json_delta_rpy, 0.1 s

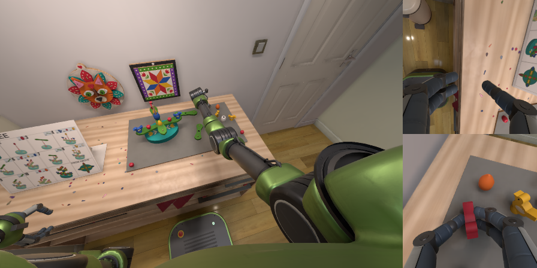R 835 -255 44, 16 -54 -82, -92 -39 7, 12, tips 0 -15 145, 12 14 146, -12 15 146. L 294 530 121, 26 -1 -97, 97 -3 26, 39, tips 0 29 146, 12 -27 146, -12 -27 146. Base. Camera 106 -18 718, 58 -16 -80, -26 -97 0

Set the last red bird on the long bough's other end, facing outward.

{"right": {"position": {"x": -7.6, "y": 10.5, "z": 13.7}, "rotation": {"roll": 0.4, "pitch": 0.4, "yaw": 1.0}, "grip": 0.00}, "left": {"position": {"x": -0.1, "y": -0.3, "z": 0.2}}}
